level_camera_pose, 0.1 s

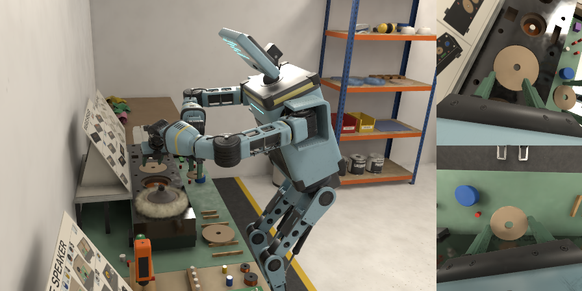R -80 735 1662, 0 100 0, 47 0 -88, 77. L -262 662 1591, -24 85 48, 91 2 42, 57. Base. Camera 835, 1 34 94, 100 -3 0
R480684666500600500547500412077 L434666648476585548591502542057 B500500500

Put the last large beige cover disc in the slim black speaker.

R475672668501600500547500412067 L444665638480585549594502534057
